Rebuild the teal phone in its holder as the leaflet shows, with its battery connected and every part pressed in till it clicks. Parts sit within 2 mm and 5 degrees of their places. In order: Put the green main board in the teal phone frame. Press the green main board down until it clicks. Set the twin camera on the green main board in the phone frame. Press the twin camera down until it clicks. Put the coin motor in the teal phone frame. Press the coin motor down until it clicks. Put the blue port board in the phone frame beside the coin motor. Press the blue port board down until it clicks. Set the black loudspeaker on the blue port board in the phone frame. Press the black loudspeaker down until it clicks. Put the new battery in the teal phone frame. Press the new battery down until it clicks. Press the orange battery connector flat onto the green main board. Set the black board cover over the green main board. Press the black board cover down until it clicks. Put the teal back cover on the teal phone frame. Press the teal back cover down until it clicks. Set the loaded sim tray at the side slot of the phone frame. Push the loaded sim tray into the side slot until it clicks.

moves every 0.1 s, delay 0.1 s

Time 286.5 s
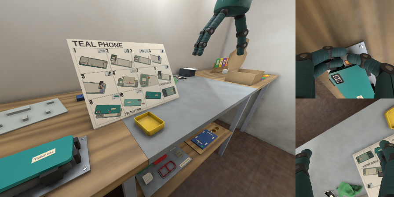C525 R555498338499600500401499487126t500425646i512574647m488574647e606450285 L416549268503600500487500599002t500512629i512495630m488491631e362466220

Lt500499499i500498500m500501499
Lt500502500i500493501m500497500
Lt500504500i500490501m500495500
Lm500494501
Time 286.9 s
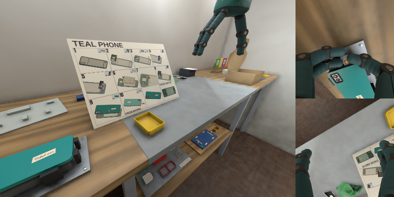C525 R555498338499600500401499487126t500425646i512574647m488574647e606450285 L416549268503600500488500599009t500514629i512488630m488487630e362466220

L501500500t500504501
Lt500503501m500498500
hold
Lt500505501i500496500m500497500
L499498500t500507500i500495500m500495500
